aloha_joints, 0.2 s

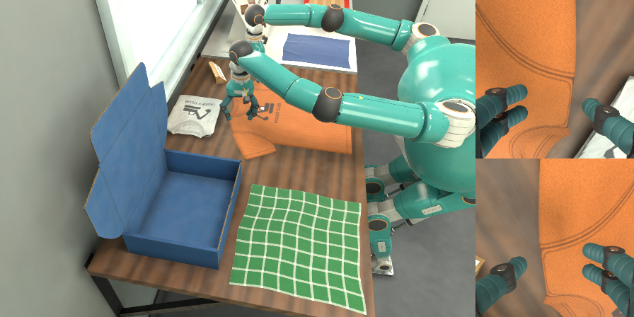R joints 125 38 -73 42 92 -98 -125, 686 -131 65, 0 0 -100, -92 40 0, 54, tips 0 -36 145, 12 35 147, -12 35 147. L joints 124 38 -70 44 -91 99 57, 685 129 66, 1 0 -100, 92 40 1, 53, tips 0 36 145, 12 -35 147, -12 -35 146. Torso joints 315. Base. Camera 514 1051 825, 13 -68 -72, -98 -20 1
[2.163, 0.664, -1.219, 0.760, -1.590, 1.721, 0.990, 0.42, 0.000, 0.036, 0.145, 0.012, -0.035, 0.147, -0.012, -0.035, 0.146, 2.182, 0.659, -1.276, 0.731, 1.603, -1.708, -2.173, 0.43, 0.000, -0.036, 0.145, 0.012, 0.035, 0.147, -0.012, 0.035, 0.147, 0.315, 0.000, 0.000, 0.000]

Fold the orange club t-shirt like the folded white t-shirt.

[2.142, 0.678, -1.218, 0.798, -1.591, 1.707, 1.010, 0.38, 0.000, 0.031, 0.145, 0.012, -0.031, 0.146, -0.012, -0.031, 0.146, 2.166, 0.661, -1.273, 0.758, 1.599, -1.696, -2.151, 0.38, 0.000, -0.031, 0.145, 0.012, 0.031, 0.146, -0.012, 0.031, 0.146, 0.315, 0.000, 0.000, 0.000]
